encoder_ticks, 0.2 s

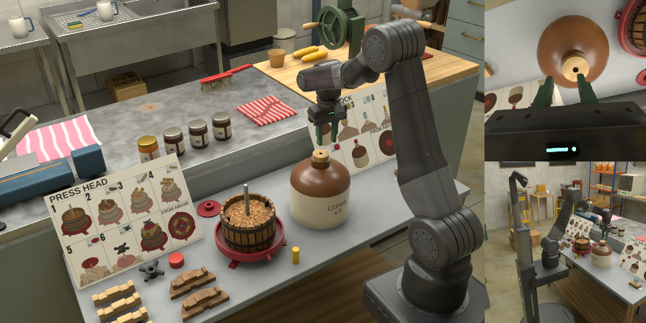R joints -2 38 76 0 67 8, 595 -44 1048, 0 0 -100, 10 99 0, 38. Torso joints 510. Base. Camera -474 692 1828, 77 -32 -55, -42 -90 -7
2024,2476,2911,2050,2807,2140,38,510,0,0,2048

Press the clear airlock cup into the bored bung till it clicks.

2083,2491,2893,2049,2812,2082,64,510,0,0,2048
